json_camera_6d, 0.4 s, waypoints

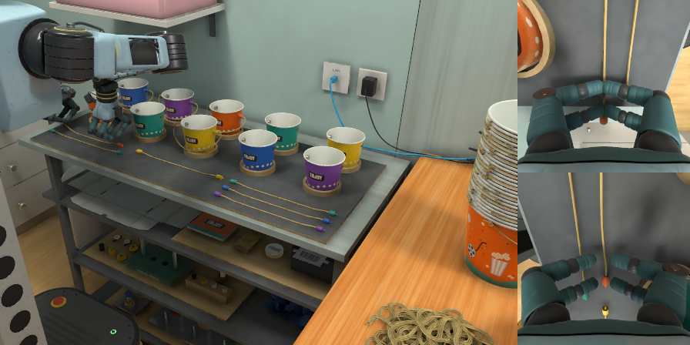R -455 -102 1542, -9 84 53, 51 -42 75, 15, tips 19 -16 109, 19 16 109, -19 16 109, -19 -15 109. L -637 -158 1634, 6 89 45, -51 42 -75, 0, tips 19 4 110, 19 -7 111, -19 -7 110, -19 7 110. Base. Camera 707, 1 -87 -50
{"right": {"position": [-0.455, -0.102, 1.542], "rotation": [-0.854, -0.336, 0.397, 0.513, -0.419, 0.749], "gripper": 0.015, "thumb": [0.019, -0.016, 0.109], "index": [0.019, 0.016, 0.109], "middle": [-0.019, 0.016, 0.109], "ring": [-0.019, -0.015, 0.109]}, "left": {"position": [-0.637, -0.158, 1.634], "rotation": [0.857, 0.183, -0.481, -0.511, 0.419, -0.750], "gripper": 0.000, "thumb": [0.019, 0.004, 0.110], "index": [0.019, -0.007, 0.111], "middle": [-0.019, -0.007, 0.110], "ring": [-0.019, 0.007, 0.110]}, "base": [0.000, 0.000, 0.000]}

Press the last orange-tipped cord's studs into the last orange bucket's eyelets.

{"right": {"position": [-0.452, -0.084, 1.555], "rotation": [-0.841, -0.345, 0.416, 0.535, -0.418, 0.735], "gripper": 0.016, "thumb": [0.019, -0.016, 0.109], "index": [0.019, 0.016, 0.109], "middle": [-0.019, 0.016, 0.109], "ring": [-0.019, -0.016, 0.109]}, "left": {"position": [-0.637, -0.158, 1.634], "rotation": [0.857, 0.184, -0.481, -0.511, 0.419, -0.751], "gripper": 0.000, "thumb": [0.019, 0.000, 0.107], "index": [0.019, 0.000, 0.106], "middle": [-0.019, -0.002, 0.107], "ring": [-0.019, 0.002, 0.107]}, "base": [0.000, 0.000, 0.000]}
